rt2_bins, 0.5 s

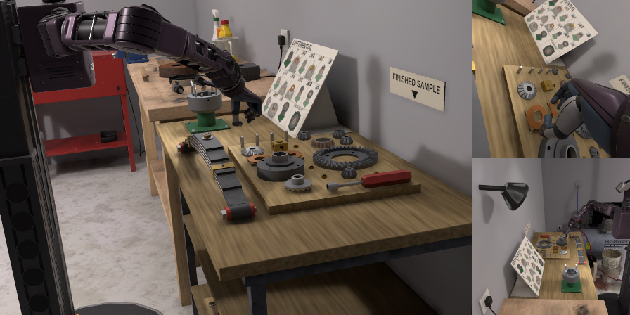R 500 -200 129, 0 0 -100, 80 59 0, 14, tips 14 20 90, 14 56 91, 5 37 62, -9 33 56, -18 33 50. Base. Camera 202 -1639 514, 17 94 -31, 98 -20 -7

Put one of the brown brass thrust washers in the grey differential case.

0 137 116 92 128 128 128 215 128 127 129 127 132 130 128 128 129 128 128 129 128 128 129 128 128 128
